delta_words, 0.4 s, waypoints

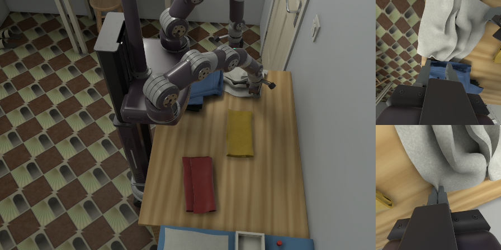R 350 1318 1090, 22 97 8, 35 -16 92, 6. L 218 1195 1243, 0 100 0, -9 0 -100, 39. Base. Camera 2140, -1 83 57, 100 1 0

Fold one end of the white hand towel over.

R right 30 up 8 near 16 tipaway 2 ccw 4 tipright 5 open 1 L right 0 B500500500
